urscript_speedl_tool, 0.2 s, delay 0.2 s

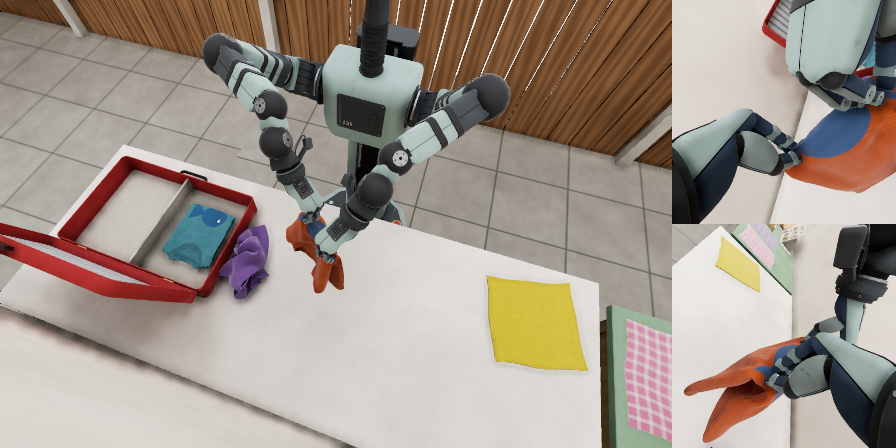R -61 739 435, -5 100 -5, 67 0 -74, 1, tips 15 26 105, 18 40 105, 5 39 105, -10 38 102. L -22 736 336, -6 100 -5, 82 8 57, 1, tips 12 -26 105, 18 -40 105, 7 -40 106, -11 -39 102. Base. Camera 1082, 0 87 48, 100 0 0

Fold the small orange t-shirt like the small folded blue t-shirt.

speedl(in_tool([-0.035, -0.011, -0.013, -0.04, -0.09, -0.55]), a=5) # right
rq_move(254) # right
set_thumb([0.000, 0.000, 0.000]) # right
set_index([0.000, 0.000, 0.000]) # right
set_middle([0.000, 0.000, 0.000]) # right
set_ring([0.000, 0.000, 0.000]) # right
speedl(in_tool([0.002, 0.024, -0.019, 0.07, -0.05, -0.55]), a=5) # left
rq_move(255) # left
set_thumb([0.000, 0.000, 0.000]) # left
set_index([0.000, 0.000, 0.000]) # left
set_middle([0.000, 0.000, 0.000]) # left
set_ring([0.000, 0.000, 0.000]) # left
set_base([0.000, 0.000, 0.00])
